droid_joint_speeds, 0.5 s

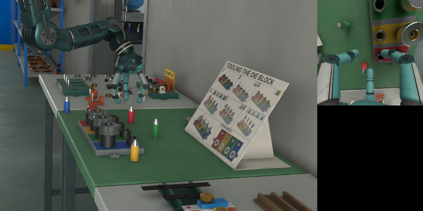R joints -25 5 95 -37 -80 -120, 440 86 911, 1 -4 -100, -81 59 -3, 62, tips 0 -40 152, 34 20 152, -34 19 152. Torso joints 829. Base. Camera -14 -1561 1296, 32 92 -23, 95 -31 6

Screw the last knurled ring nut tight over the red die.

[0.04, 0.45, -0.75, -0.01, 0.42, 0.01, 0.58, 0.000, 0.000, 0.000, 0.000, 0.000, 0.000, 0.000, 0.000, 0.000, 0.000, 0.000, 0.000, 0.000]
